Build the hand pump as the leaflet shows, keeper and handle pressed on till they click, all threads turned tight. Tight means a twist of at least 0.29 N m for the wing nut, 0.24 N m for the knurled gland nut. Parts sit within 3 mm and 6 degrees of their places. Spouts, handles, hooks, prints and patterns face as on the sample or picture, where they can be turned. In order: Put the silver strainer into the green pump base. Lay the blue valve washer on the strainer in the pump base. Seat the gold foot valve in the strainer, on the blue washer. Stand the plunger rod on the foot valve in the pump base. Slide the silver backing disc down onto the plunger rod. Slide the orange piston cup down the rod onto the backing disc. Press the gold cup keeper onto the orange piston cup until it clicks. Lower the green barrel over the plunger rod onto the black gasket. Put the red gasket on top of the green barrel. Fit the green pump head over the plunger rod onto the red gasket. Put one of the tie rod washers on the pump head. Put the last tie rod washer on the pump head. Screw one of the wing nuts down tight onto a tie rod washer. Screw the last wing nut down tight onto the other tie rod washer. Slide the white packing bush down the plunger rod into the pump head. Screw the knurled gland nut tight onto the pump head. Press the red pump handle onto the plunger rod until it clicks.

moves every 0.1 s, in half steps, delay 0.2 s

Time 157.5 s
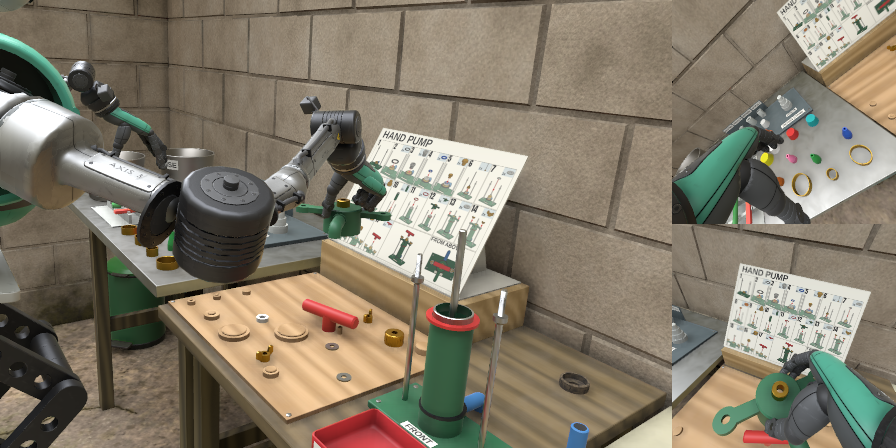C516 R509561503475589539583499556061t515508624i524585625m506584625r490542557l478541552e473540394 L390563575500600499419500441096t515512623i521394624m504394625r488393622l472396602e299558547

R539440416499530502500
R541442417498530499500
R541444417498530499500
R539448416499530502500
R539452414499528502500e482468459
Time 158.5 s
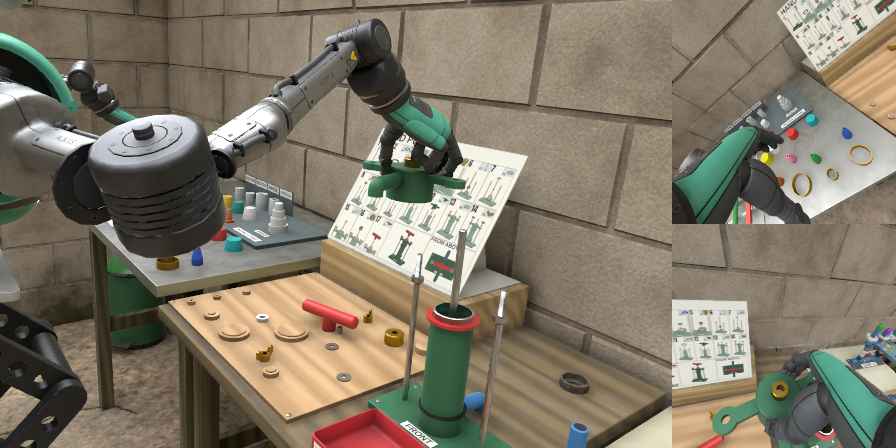C516 R532534457498589546600500504061t515508624i524585625m506584625r490542557l478541552e465525369 L390563575500600500419500441096t515512623i521394624m504394625r488393622l472396602e299558547

R539488405500520500500
R536498414498516499500
R531506428498512499500
R518518457500508500500
R506526485
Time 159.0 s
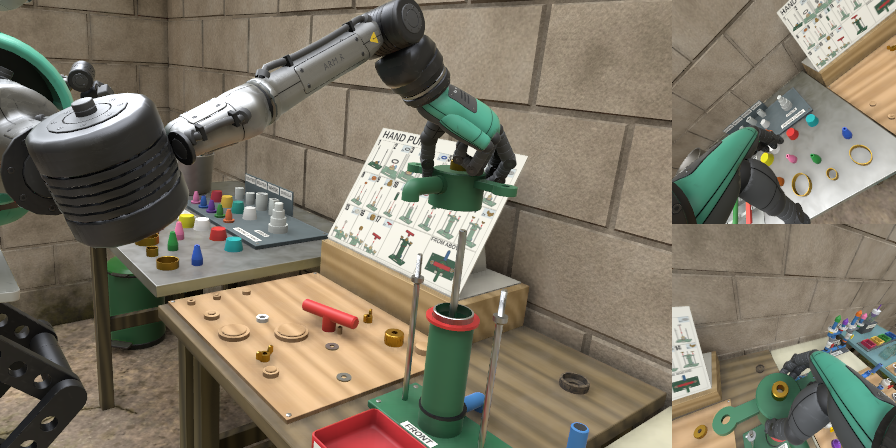C516 R543531432507589545599500486061t515508624i524585625m506584625r490542557l478541552e458520360 L390563575500600500419500441096t515512623i521394624m504394625r488393622l472396602e299558547

R501518498
hold
R498498499
hold
hold
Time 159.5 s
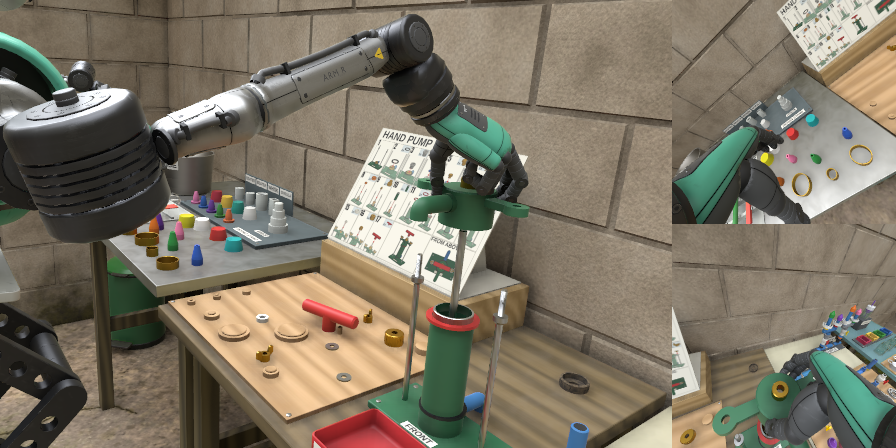C516 R545535429508589545599500483061t515508624i524585625m506584625r490542557l478541552e455519357 L390563575500600500419500441096t515512623i521394624m504394625r488393622l472396602e299558547

R498504499
R498508499501498498500
R498506499
R498504499
R498508499
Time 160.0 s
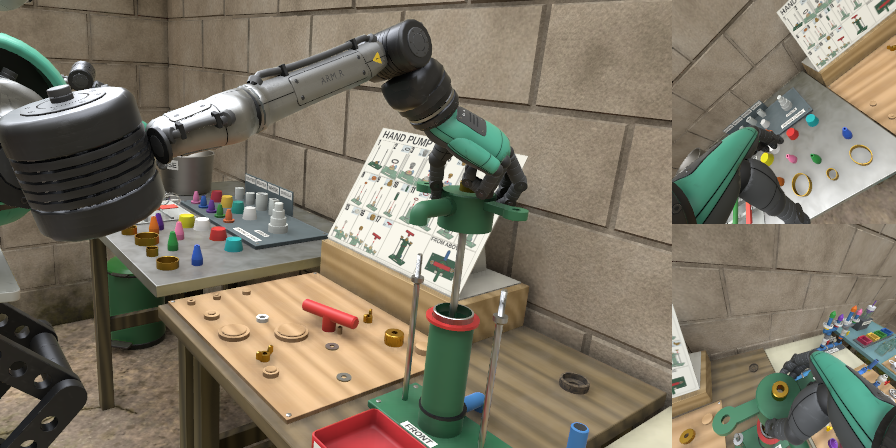C516 R545536428508589545599499484061t515508624i524585625m506584625r490542557l478541552e454518356 L390563575500600500419500441096t515512623i521394624m504394625r488393622l472396602e299558547

R500514500
R500522500
R500530500
R500546500
R500558500
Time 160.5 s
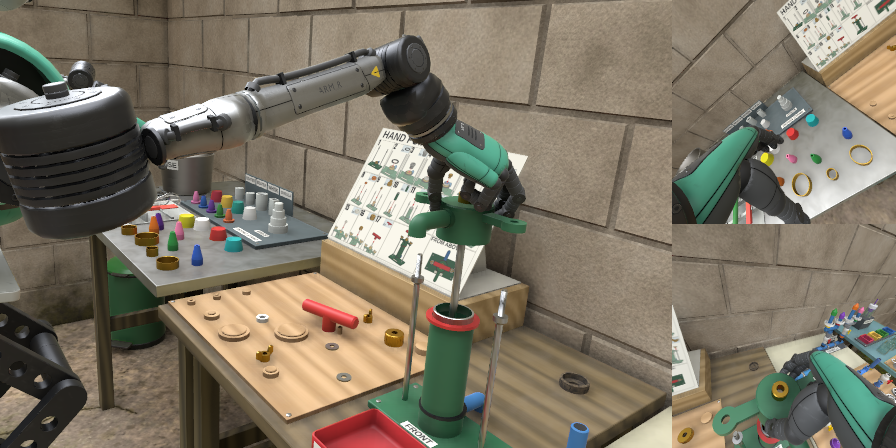C516 R545541428508589545599499484061t515508624i524585625m506584625r490542557l478541552e453518356 L390563575500600500419500441096t515512623i521394624m504394625r488393622l472396602e299558547

R500558500
R500550500
R500538500
R500524500
R500512500
